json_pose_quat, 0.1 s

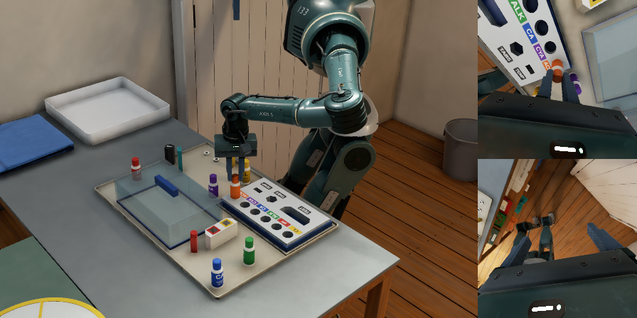R 306 -294 350, 0 0 -100, 0 -100 0, 110. L 323 377 105, 0 0 -100, 100 5 0, 19. Base. Camera 353 1710 985, -2 -85 -53, -100 3 0
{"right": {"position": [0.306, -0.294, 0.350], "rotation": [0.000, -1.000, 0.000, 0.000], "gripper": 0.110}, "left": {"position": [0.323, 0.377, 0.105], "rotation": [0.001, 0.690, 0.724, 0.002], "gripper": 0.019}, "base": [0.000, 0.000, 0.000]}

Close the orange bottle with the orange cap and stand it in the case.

{"left": {"position": [0.323, 0.377, 0.095], "rotation": [0.000, 0.690, 0.724, 0.002], "gripper": 0.000}}
